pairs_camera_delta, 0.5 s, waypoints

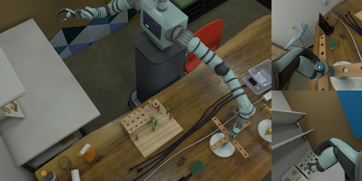R -515 -490 1717, -80 60 -6, -59 -76 28, 42, tips 13 12 104, 18 67 105, 3 67 105. L 618 270 1626, 2 50 87, 40 -80 45, 26, tips 12 -20 105, 18 -58 105, 3 -58 105. Base. Camera 1809, -3 -50 -87

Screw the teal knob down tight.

R: position x=+0 y=+0 z=+0 grip=+1 index index_x=+0 index_y=+0 index_z=+0 middle middle_x=+0 middle_y=+0 middle_z=+0 | L: position x=+0 y=+0 z=+0 rotation rx=-0.3 ry=-11.0 rz=-19.8 grip=+9 thumb thumb_x=+0 thumb_y=+6 thumb_z=+0 index index_x=+0 index_y=-6 index_z=+0 middle middle_x=+0 middle_y=-6 middle_z=+0 | base forward=+0 left=+0 turn_left=+0.0
